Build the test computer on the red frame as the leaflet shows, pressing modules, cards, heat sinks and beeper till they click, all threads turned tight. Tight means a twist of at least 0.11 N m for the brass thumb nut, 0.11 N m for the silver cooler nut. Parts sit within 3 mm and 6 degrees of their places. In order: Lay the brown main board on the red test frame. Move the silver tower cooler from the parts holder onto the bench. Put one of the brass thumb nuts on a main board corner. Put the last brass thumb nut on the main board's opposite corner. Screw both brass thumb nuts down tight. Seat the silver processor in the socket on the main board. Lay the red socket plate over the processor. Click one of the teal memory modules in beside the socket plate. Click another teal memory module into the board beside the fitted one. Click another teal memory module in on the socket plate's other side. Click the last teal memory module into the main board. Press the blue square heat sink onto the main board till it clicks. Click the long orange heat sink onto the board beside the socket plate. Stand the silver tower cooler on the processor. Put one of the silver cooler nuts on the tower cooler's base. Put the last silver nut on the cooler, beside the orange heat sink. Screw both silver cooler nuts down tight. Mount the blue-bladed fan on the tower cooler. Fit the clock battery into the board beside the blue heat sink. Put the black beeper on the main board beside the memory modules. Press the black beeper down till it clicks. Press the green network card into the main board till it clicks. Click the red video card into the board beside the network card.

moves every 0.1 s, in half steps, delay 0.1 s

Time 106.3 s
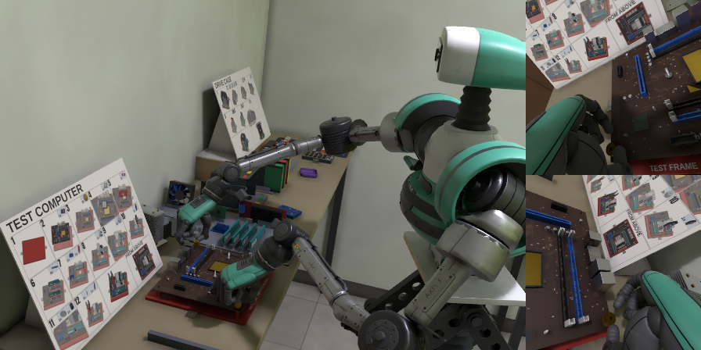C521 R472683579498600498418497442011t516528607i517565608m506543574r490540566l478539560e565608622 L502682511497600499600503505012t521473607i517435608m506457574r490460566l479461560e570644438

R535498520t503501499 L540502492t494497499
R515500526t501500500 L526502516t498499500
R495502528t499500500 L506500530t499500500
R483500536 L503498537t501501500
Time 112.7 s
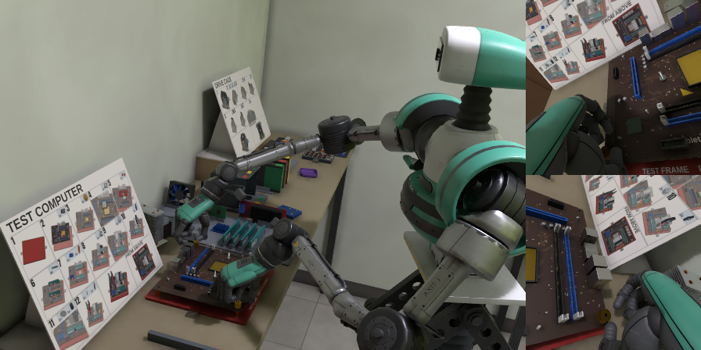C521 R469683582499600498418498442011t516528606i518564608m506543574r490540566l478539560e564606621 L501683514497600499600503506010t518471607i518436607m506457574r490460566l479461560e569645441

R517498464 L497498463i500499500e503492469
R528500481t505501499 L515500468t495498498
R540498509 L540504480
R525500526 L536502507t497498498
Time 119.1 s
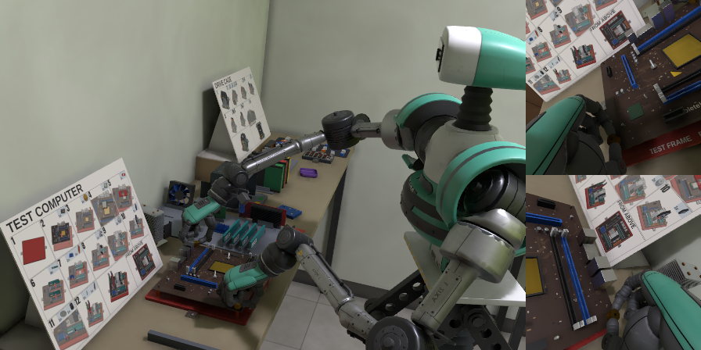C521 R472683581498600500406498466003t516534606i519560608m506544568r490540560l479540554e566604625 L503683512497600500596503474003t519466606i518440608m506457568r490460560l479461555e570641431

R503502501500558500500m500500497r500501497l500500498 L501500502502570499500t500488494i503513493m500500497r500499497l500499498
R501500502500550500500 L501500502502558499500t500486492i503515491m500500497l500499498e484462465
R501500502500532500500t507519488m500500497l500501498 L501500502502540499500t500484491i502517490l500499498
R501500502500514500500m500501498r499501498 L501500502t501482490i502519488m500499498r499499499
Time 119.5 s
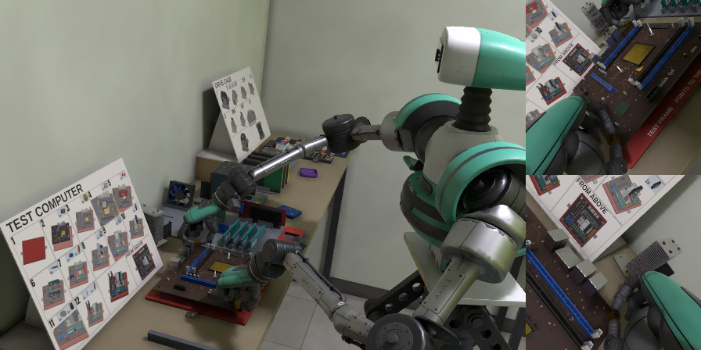C521 R472683581498600500400498500002t514534606i519560608m506544565r490541558l479540552e567607624 L503683512498600501577502436003t519466606i519440608m506456564r490459557l478459552e567634424

Lt500483490i503518488r499499499l500499499
Lt500485492i503516490m500499499
Rt506519489i503480486m500501499r500501500l500501500 Lt500488494i503514492m500499499r500499499
R501500502500498500500t503510495i501490494 L501500502500498500500t500494497i501507496
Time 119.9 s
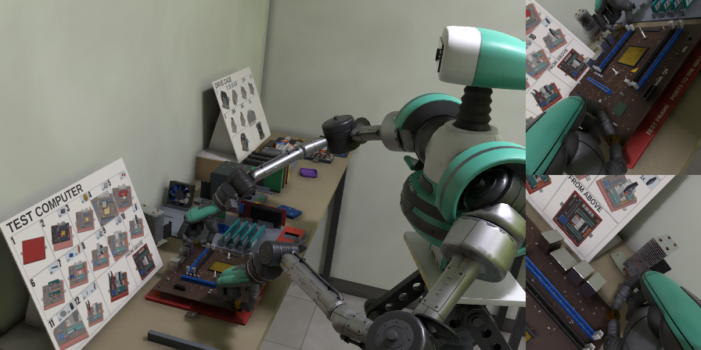C521 R472683581498600500400498501003t515534606i519560608m506545563r490542556l478541551e567607624 L503683512498600501576502435003t519466606i521440608m506455562r490458556l478458551e567634423

R501502502500496500500t500499500i500499500m500499500r500499500l500499500 L501500502500496500500t499500500i498500500m500501500r500500501
R501502502500478500500i500501500m500499501r500499500l500499500 L503500501498474501500t500501500i498499500m500501501r500501501
R503502501499452498500t500498500i500502500 L503500501498442501500t500502500i499498500
R500500500500438500500t500498500 L503500501500424500500t500502500i499498500
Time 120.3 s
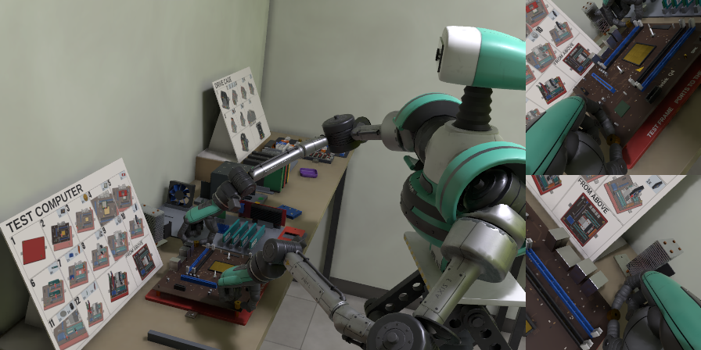C521 R473683581499600500401498483005t515533606i519562608m506544563r490541556l478540551e567606625 L504683512498600501588502452005t519467606i519438608m506456563r490459557l478458551e569637426

R498500501500438500500e489482498 L500500500500424500500
R497498499498446501500t499500500 L500500500498432501500t500499500
R499496498498460501500t500501500 L502498499498448501500t500499500
R501498497498474501500 L502498499498468501500m500501505r500501502l500500503
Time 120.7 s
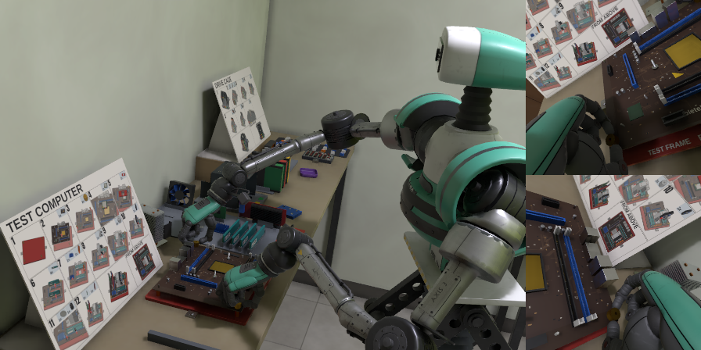C521 R472683581499600499416498445006t515532606i519563608m506544564r490541556l478540551e566604624 L504683512497600500600503502006t519468606i518437608m506456563r490459557l478458551e571644437

L500500500498484501500t499501500m500501506r500502503
R500498500500496500500 L500500500
Lr500500502l500500501
Lm500500503r500500502l501503503
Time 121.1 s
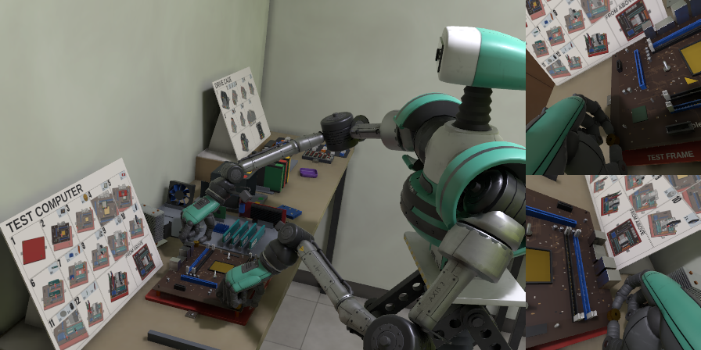C521 R472683581499600499418498442006t515532606i519562608m506544564r490541556l478540551e565605623 L504683512497600499600503506007t518469606i518437608m506457569r490461560l478458554e571645439

Rt503503501i500495500m500499511r500499510l501499508 Lt500496500i501505499m500500505r500499506l501503506
Rt503504501 Lt500495500i501506499
Rt502501500i499499499 Li500501499
Rt502506496i501494495m500501501r500501501l500500501 Lt500495497i501506496r500499500l500499500
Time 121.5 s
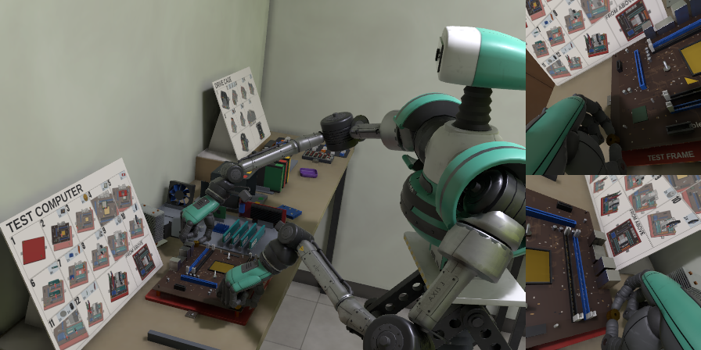C521 R472683581499600499418498442004t517533607i518561609m506543574r490540566l479539559e565605623 L504683512497600499600503506003t518466607i518439609m506457574r490460566l479461560e571645439

Rt502514491i502486491m500500497r500500497l500500498 Lt501487492i502514491m500500497r500500497l501500498
Rt503521487i504480487l501500497 Lt502481487i504520487l501500497
R500500500500510500500m500500497r500500497 L500498500500512500500t502480488m500500497r500500497l501500497
R503500501500532500500i505480487m500500497r500500497l501501498 L500498500500538500500t502482490i504518490m500500497r500500497l501500497e493482461
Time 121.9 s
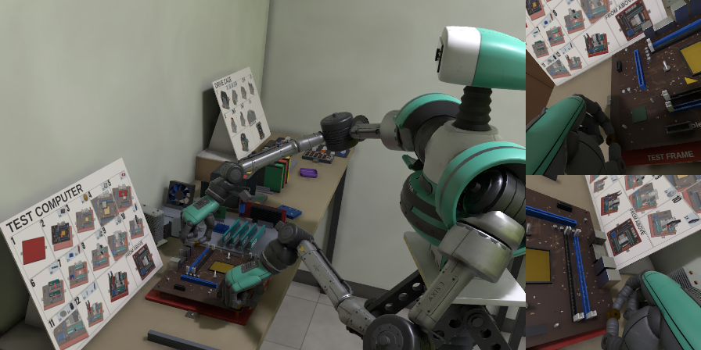C521 R472683581499600499415498448002t517535606i518560608m506543570r490540563l479539556e565605624 L504683512497600499600503499002t519465606i518439608m506457570r490460562l479461557e571645438

R503500501500550500500m500500497r500500497l500500498e508496509 L498498501500562500500t501487493i503514493m500500497r500500497
R503502501500558500500m500500497r500500497l500500498 L498500501500574500500t500489494i503513493m500500497r500500497l500500498
R501500502500560500500m500500497r500500497l500500498 L499500503502574499500t498490494i501511494m500500497r500500497l500500498
R501500502500554500500 L498500501502564499500t499488493i499513492m500500497l500500498
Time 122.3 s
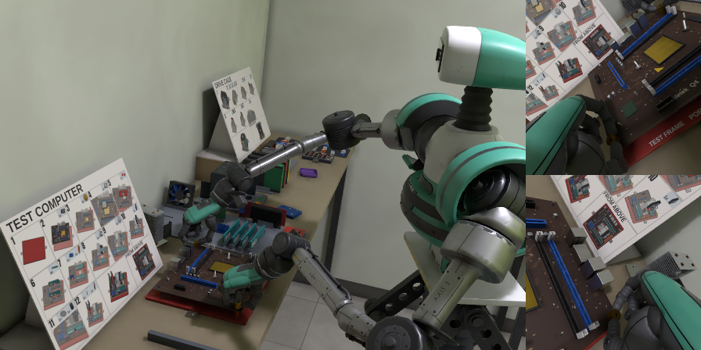C521 R472683581498600499402498482002t515535606i518561608m506543567r490540559l479540554e567605625 L504683512498600500589502454002t520466606i520440608m506457567r490460559l479461554e569638427

R501500502500542500500m500500497r500501498l500501498 L499498498500550500500t499486492i501515491m500500497r500499498l500499498
R499500503500524500500 L498498497500528500500t500483490i504517489
Lt498482488i504519487m500499498l500499499
Rm500501498r500501499l500501499 Lt498480487i505520486r499499499l500499499
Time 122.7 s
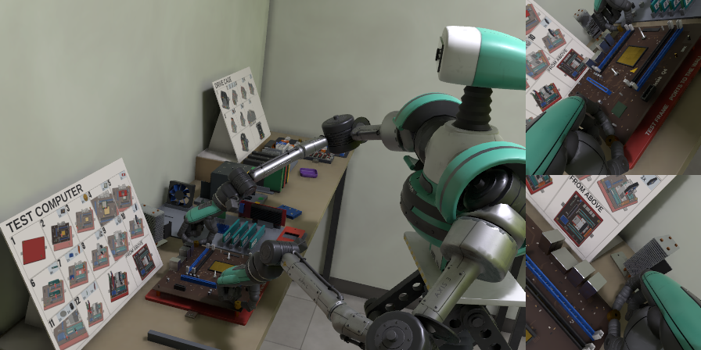C521 R472683581498600500400498501002t514535606i518560608m507543564r490541558l478541552e567607624 L504683512498600501576502435002t522465606i518440608m506456564r490459557l479460552e567634424

Lm500499499
Lm500499499r500499499l500499499
Rt505519488i504481488m500501500 Lt499481488r500499499
Rt503510495i502490495 L499498498500498500500t498490495i502510495
R501500502500496500500t500499500i500499500m500499500 L499500498500494500500t500501500i500501500m500501501r500501500l500501501
R501502502500478500500i500501500m500499500 L500500500500472500500i500499500r500501501
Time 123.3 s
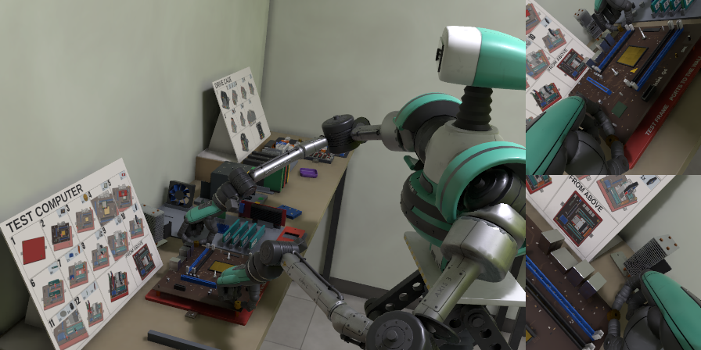C521 R473683581497600500400497498004t514534606i518561608m507544563r490542557l478542551e567607624 L503683512498600501579502438003t522466607i518440609m506456563r490458556l478459552e567634424

R501502502502452499500t500498500i500502500 L502500499500442500500t500502500i500498500
R500500500500438500500 L502500499500426500500t500502500i500497500
R500500500500438500500e490480500 L502500499498424501500
R498498501498446501500i499500500 L503500501498434501500
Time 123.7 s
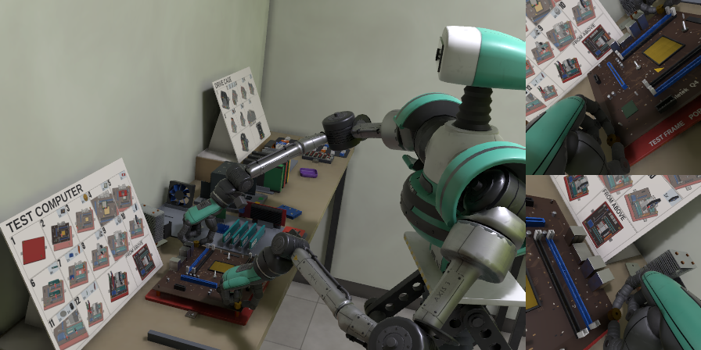C521 R473684581498600500410499457006t514533606i518563608m507544563r490542557l478542551e566603625 L504683512498600500599502485006t522468606i518437609m506456563r490459557l478460552e571642432

R497496499498458501500 L501500502498450501500t499500500m500500503r500501502l501500502
R499496498498472501500 L501498502498468501500t497500500i500500499m500500506l500500503e496508529
Ri500499499 L503500501500484500500t497500500m500500506r500501505l500501503
Rt501500500m500499504r500499502l501498502 Lt497501500m500500506l501502503
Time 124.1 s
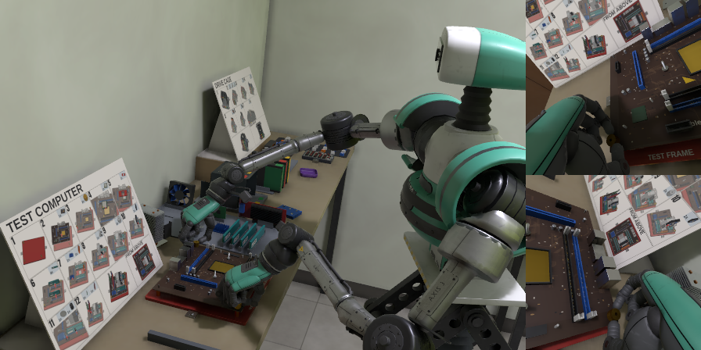C521 R472683581498600499418498443006t514532606i518563608m507544563r490542557l478542551e565604624 L504683512497600500600503506007t519468607i518437608m506456569r490460561l478460555e571645439

Lm500500505l501502503
Rl500499502 Li500501500r500500502
Rt503504500i501496500m500500508r500500508l500499507 Lt499496500i500505500m500500502r500500504l500499503
R500500500 Lt499495500
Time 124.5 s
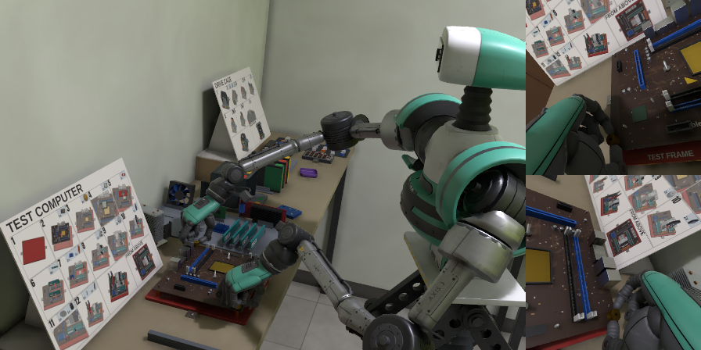C521 R472683581498600499418498443004t516533606i518562608m507543568r491540561l478539555e565604624 L504683512497600500600503505006t518468606i518438608m506456573r490460564l479462558e571645439

Rt502502500i500501500 Li500500499
Rt501505497i501494497m500501501r499500500l500500501 Lt501499499i501503498
Rt502513492i502487492m500500498r499500497l500500498 Lt501491494i502511494m500500498r500499498l500500498
Rt503520487i504480487m500500497l501500497 Lt503483489i504519489m500500497r500500497l501500497
R500500500500508500500m500500497r500500497 L500498500500512500500t502481488i504521487m500500497r500500497
